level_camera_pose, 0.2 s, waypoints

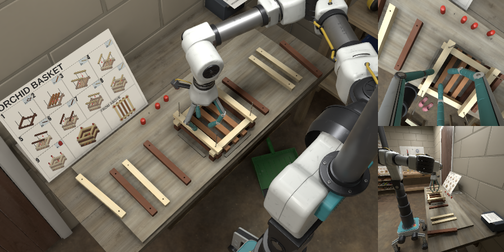R 26 1157 723, -2 100 0, 70 2 71, 41, tips 0 -27 200, 24 13 200, -24 13 199. Base. Camera 1264, -1 85 52, 100 1 0
R506789431498600500570502571041t500500500i500500500m500500500 B500500500

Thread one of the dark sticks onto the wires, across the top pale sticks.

R516785441498600500570502571041
